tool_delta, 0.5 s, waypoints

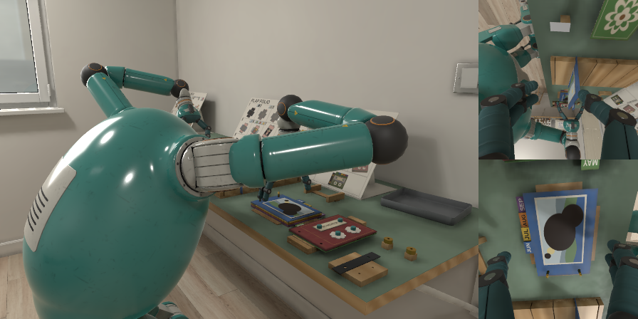R 135 319 932, -1 100 1, -85 -1 -52, 126, tips 0 -82 142, 12 81 143, -12 81 143. L -149 230 1218, 34 77 -54, 85 0 53, 62, tips 0 40 146, 12 -39 147, -12 -39 147. Base. Camera 378, 0 24 97, 100 0 0

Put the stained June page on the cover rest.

R501500544t500500500i500500501m500500501 L500500500500500500501t500500500i500500500m500500500 B500500500
